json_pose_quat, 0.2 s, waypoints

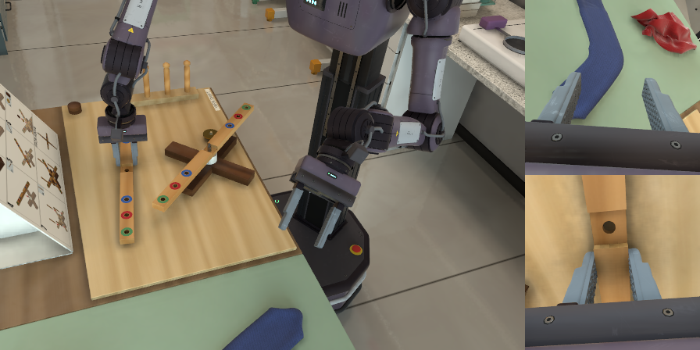R 582 -242 846, 0 0 -100, 77 -64 0, 29. L 639 306 1042, 81 16 -57, 41 -84 34, 60. Base. Camera 1167 566 1674, -62 -42 -66, -62 78 9
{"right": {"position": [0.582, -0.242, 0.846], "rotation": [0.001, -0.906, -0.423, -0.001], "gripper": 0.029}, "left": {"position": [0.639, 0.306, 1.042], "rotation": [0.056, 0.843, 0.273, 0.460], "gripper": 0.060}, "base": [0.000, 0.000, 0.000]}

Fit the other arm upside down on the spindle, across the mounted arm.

{"right": {"position": [0.579, -0.236, 0.871], "rotation": [0.017, -0.906, -0.423, -0.009], "gripper": 0.000}, "left": {"rotation": [0.055, 0.843, 0.273, 0.460]}}
